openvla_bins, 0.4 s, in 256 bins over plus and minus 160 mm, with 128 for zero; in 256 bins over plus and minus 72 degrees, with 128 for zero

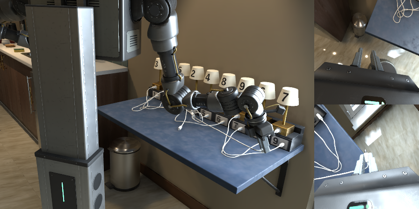R 390 158 1020, 37 84 39, 22 33 -92, 12. L -474 -129 1546, 34 64 69, 77 23 -60, 25. Base. Camera 604, 3 -94 -33

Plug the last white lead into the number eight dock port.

128 128 128 128 128 128 0 128 128 128 128 128 128 58 128 128 128
